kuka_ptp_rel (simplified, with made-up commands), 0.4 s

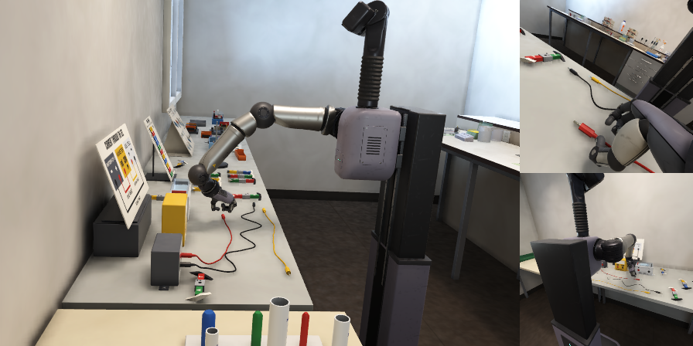R joints 98 5 17 60 141 84 27, 469 -214 36, 4 -42 -91, -99 -10 1, 12, tips 14 22 90, 14 57 91, 5 37 62, -8 34 55. Torso joints 827. Base. Camera 521 1433 568, -10 -97 -23, -99 9 6

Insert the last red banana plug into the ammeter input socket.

PTP_REL {A1 -0.27, A2 0.11, A3 -0.04, A4 -0.41, A5 -0.10, A6 0.06, A7 -0.23}
GRIP(12.1)
